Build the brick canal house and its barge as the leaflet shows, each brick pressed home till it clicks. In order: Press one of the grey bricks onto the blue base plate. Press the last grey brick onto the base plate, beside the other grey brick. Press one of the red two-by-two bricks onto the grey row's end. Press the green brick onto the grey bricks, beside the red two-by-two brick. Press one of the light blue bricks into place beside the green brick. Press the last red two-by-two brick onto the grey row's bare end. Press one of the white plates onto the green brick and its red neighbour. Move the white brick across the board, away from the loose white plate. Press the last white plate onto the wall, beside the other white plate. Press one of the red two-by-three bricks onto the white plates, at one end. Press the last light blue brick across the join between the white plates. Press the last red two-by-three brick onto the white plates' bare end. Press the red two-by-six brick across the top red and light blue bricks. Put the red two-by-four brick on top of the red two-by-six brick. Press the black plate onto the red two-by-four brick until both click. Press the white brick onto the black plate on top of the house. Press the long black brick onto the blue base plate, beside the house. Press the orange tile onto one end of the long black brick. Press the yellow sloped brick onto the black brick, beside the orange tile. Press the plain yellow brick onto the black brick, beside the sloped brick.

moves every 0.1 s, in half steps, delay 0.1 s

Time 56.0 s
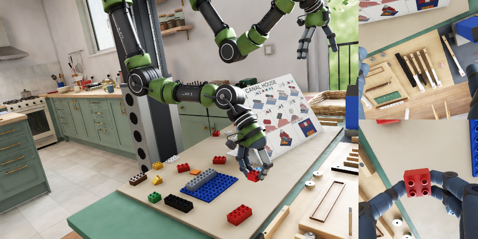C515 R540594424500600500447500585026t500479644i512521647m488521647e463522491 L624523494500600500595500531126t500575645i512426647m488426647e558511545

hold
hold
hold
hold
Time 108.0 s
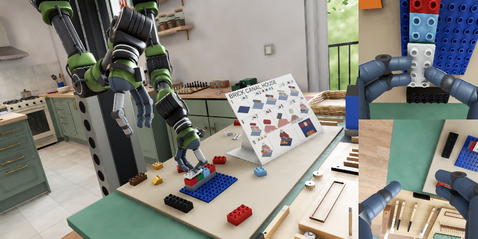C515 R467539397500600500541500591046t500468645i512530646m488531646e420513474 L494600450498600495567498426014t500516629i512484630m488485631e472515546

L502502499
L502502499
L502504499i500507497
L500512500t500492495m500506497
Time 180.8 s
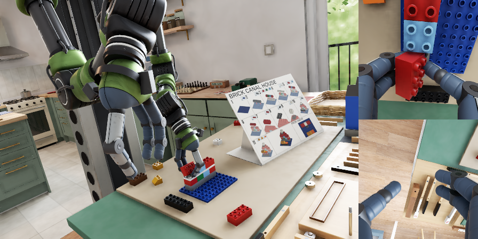C515 R478539344500600500541500591046t500468645i512530646m488531646e431513420 L493599448498600502568503427015t500514642i512481646m488481646e477523543

hold
Lt500490497i500510497m500512496
L500498500t500493498i500508497m500509497
L501496502t500496499i500506498m500508498
L499494503t500498500i500504499m500506498
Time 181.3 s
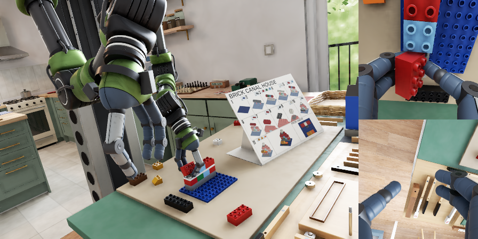C515 R478539344500600500541500591046t500468645i512530646m488531646e431513420 L493599448498600502568503427015t500514643i512481646m488481646e477523543

L499492503t500499500i500503499m500505498
L499492503t500501501i500501500m500503499
L501492504t500500501i500501500m500502500
L501490504t500502501i500500501m500501500
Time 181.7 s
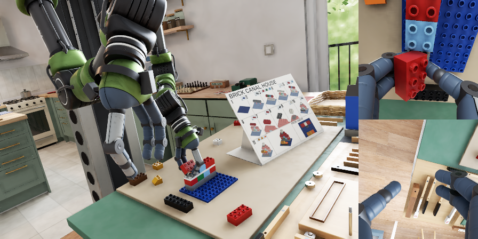C515 R478539344500600500541500591046t500468645i512530646m488531646e431513420 L493598448498600502568503427012t500513643i512483645m488485645e477522544

L501486504
L501482504t500501502i500501501m500500501
L504478505t500499502i500504501m500502502
L502474506m500502501
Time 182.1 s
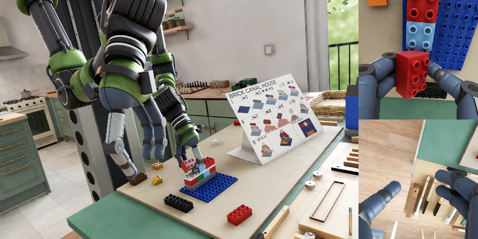C515 R478539344500600500541500591046t500468645i512530646m488531646e431513420 L493595448498600502568503427013t500515645i512484646m488485646e477522544

L501474504t500496500i500505500m500504500
L499476503t500495500i500506500m500505500
L499484503t500499500i500506500m500505500
Lt500501500i500506500m500505500
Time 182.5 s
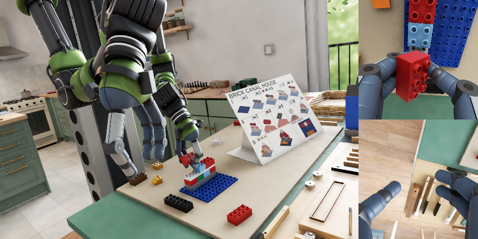C515 R478539344500600500541500591046t500468645i512530646m488531646e431513420 L494591449498600502568503427005t500511646i512489647m488489647e477522546

Li500506500m500506500
Lt500497499i500502499m500501499
Lt500493498i500503498m500502498
L499498503m500502498
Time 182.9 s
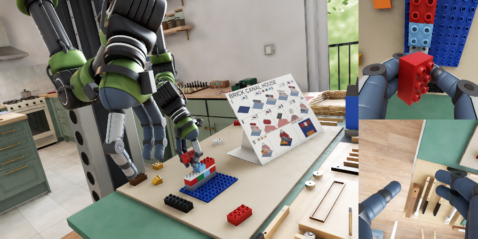C515 R478539344500600500541500591046t500468645i512530646m488531646e431513420 L494590449498600502568503427000t500511645i512494647m488494646e477522546

L491498516497500497500i500502499
L481498530493500492500m500501500
L470500549487500488500
L464502561484500484500
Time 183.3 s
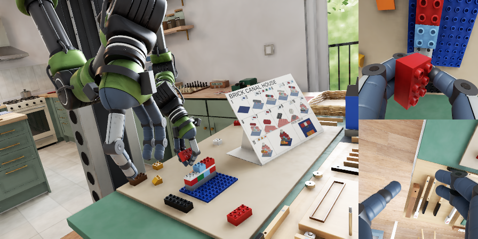C515 R479539344500600500541500591046t500468645i512530646m488531646e431513420 L492590451500600500568500427000t500507644i512496646m488495645e477522549

L461508569481500483500
L461514569481500483500
L462524566481500483500
L464532561482500485500
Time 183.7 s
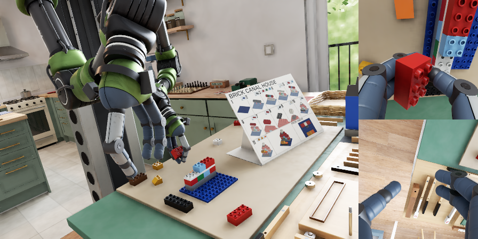C515 R478539344500600500541500591046t500468645i512530646m488531646e431513420 L485592463511599489567485428000t500507644i512496646m488495645e484518562

L465542557484500484500
L467548552485500486500
L470552549485500488500
L473552543488500489500
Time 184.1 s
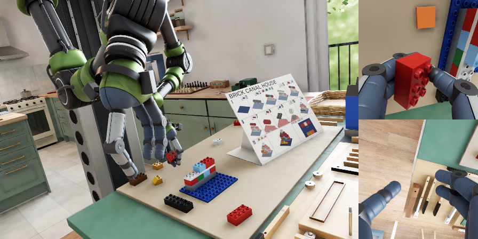C515 R479539344500600500541500591046t500468645i512530646m488531646e431513420 L480599472520596479565471430000t500507644i512496646m488495645e496516564

L480548533491500493500
L488544519
L494534508
L495526504
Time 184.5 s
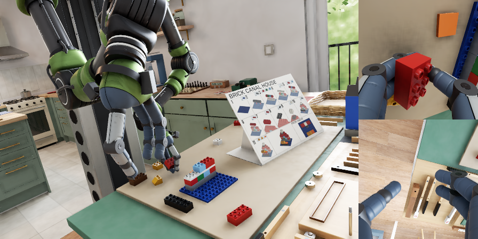C515 R479539344500600500541500591046t500468645i512530646m488531646e431513420 L477608477525593474564464432000t500507644i512496646m488495645e503516557

hold
L499506503
hold
hold
hold
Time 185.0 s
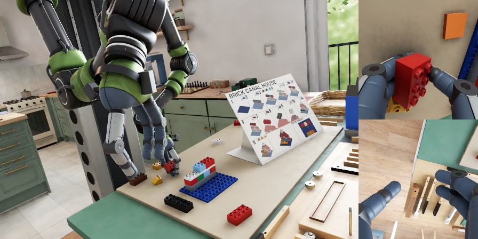C515 R479539344500600500541500591046t500468645i512530646m488531646e431513420 L477610477524594475564465431000t500507644i512496646m488495645e501517556

Lt500501500i500498500m500498500
L499498503t500512502i500487502m500487502
L499496503t500522502i500477502m500478502
Lt500525501i500474501m500478501
L498496501t500519500i500482500m500481500
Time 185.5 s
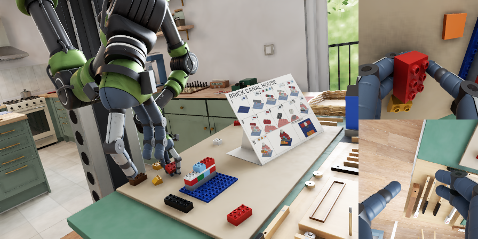C515 R479539344500600500541500591046t500468645i512530646m488531646e431513420 L477610477524594475564465431020t500521646i512484647m488483646e502517556

Li500480500m500480500
L499500503i500481500m500481500
Li500482500m500482500
L496502506i500483500m500484501
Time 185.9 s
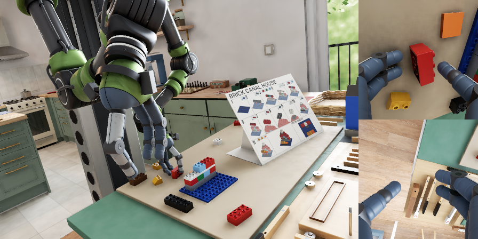C515 R479539344500600500541500591046t500468645i512530646m488531646e431513420 L477609477524594475564465431048t500535646i512470645m488470645e502517556

L494502508i500485501m500485501
L494502508503500503500
L494504508507500508500m500488502
L494504508512500511500i500489502m500489502
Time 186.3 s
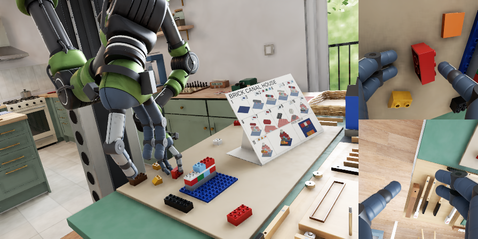C515 R479539344500600500541500591046t500468645i512530646m488531646e431513420 L476608478523594476564466431054t500535646i512464645m488464645e502517556

L494504508512500511500
L494506508512500511500i500492502m500491502
L494506506512500511500m500493502
L494506506513500512500i500495501m500494501
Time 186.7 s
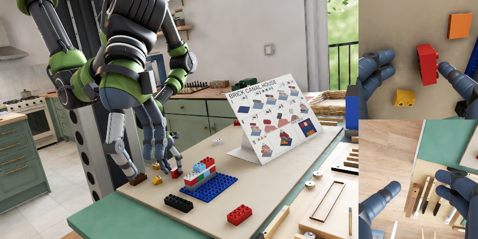C515 R479539344500600500541500591046t500468645i512530646m488531646e431513420 L475609479517597483566476429057t500536646i512461646m488462647e501516559

L496506506513500512500i500496501m500495501
L498506505513500512500i500498501m500496501
L499506503510500511500i500499501m500497501
Li500501500m500499500
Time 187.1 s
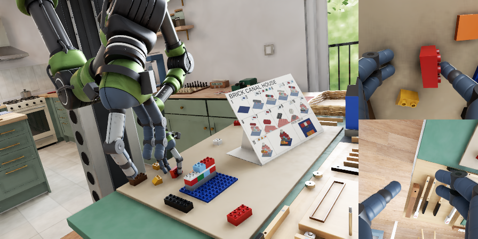C515 R479539344500600500541500591046t500468645i512530646m488531646e431513420 L475609479509599491568487428059t500536646i512460647m488461648e498516562

L499504503503500503500t500498500i500502500
Li500503500m500501500
Lt500496500i500504500m500503500
Lt500496499i500505499m500504499
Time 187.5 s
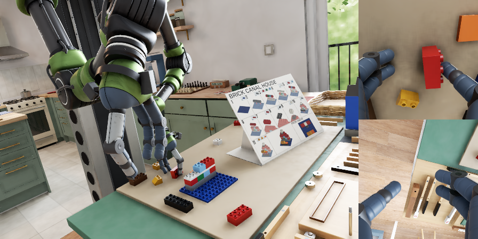C515 R479539344500600500541500591046t500468645i512530646m488531646e431513420 L475610479507600493568490427059t500537646i512461647m488461647e496516563

Lt500499499i500505499m500505499
Li500505499m500505499
Li500502500
hold
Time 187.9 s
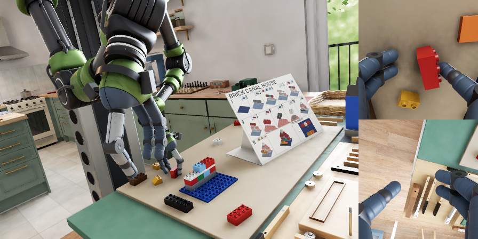C515 R479539344500600500541500591046t500468645i512530646m488531646e431513420 L475610480507600493568490427052t500535645i512466646m488466646e496516563

Lm500500501
Lm500499500
L500496500501496502500t500500501
L504490499501490504500
L505486496504478505500
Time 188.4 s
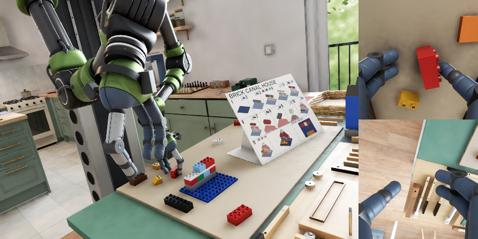C515 R479539344500600500541500591046t500468645i512530646m488531646e431513420 L475610480506600493569491428052t500535645i512466647m488466647e496516563

L504484494505468509500
L501484496508462510500
L496486499508464510500
L489488504506472506500
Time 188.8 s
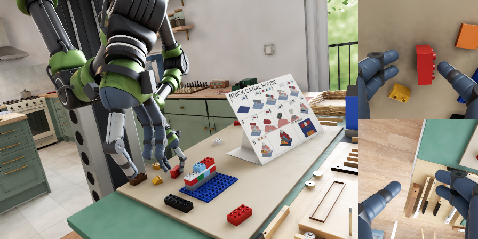C515 R479539344500600500541500591046t500468645i512530646m488531646e431513420 L476607479502600497581497442052t500535646i512466647m488466646e492517563

L484492508
L481494511
L479496514500498500500
L477496514
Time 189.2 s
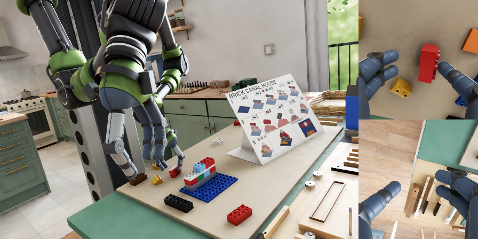C515 R479539344500600500541500591046t500468645i512530646m488531646e431513420 L473606480500600499587500450052t500535646i512466647m488466646e492517561

L476496515
L477494514
L481490511
L493478505
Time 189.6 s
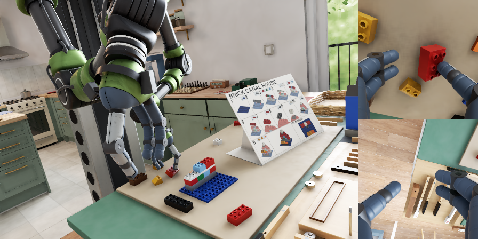C515 R479539344500600500541500591046t500468645i512530646m488531646e431513420 L469605482500600499587500450052t500535646i512466647m488466646e495517560

L513458493
L523452488
L520466491
hold
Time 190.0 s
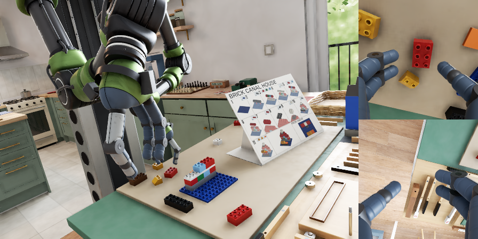C515 R479539344500600500541500591046t500468645i512530646m488531646e431513420 L471598481500600500587500450052t500535646i512466647m488466646e495517562

L500496500
hold
hold
hold
